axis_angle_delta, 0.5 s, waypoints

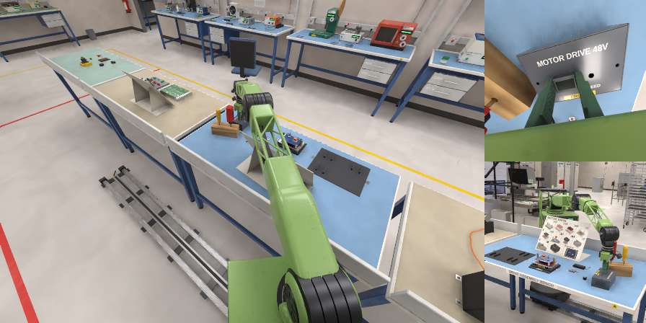R 1187 108 58, 0 0 -100, 78 -63 0, 35. Base. Camera 19 189 852, 67 -5 -74, -8 -100 0

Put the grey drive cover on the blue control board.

position: 0.0 0.0 5.0; gripper: 0.0
base: 0.0 0.0 0.0
